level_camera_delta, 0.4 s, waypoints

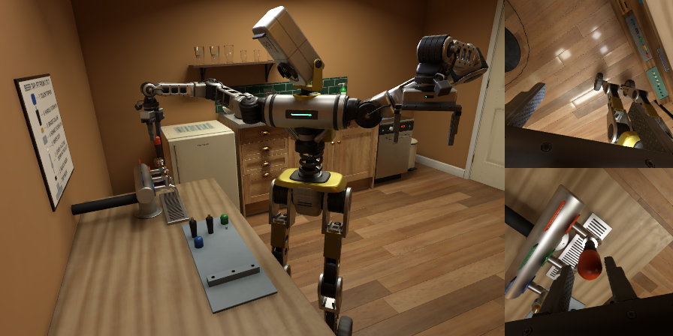R -454 327 1386, 0 100 0, 30 0 96, 42. L 416 218 765, 0 100 0, -91 0 41, 110. Base. Camera 641, -2 34 94, 100 5 0

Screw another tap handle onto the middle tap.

R531467431500483500500 L500500500 B500500500
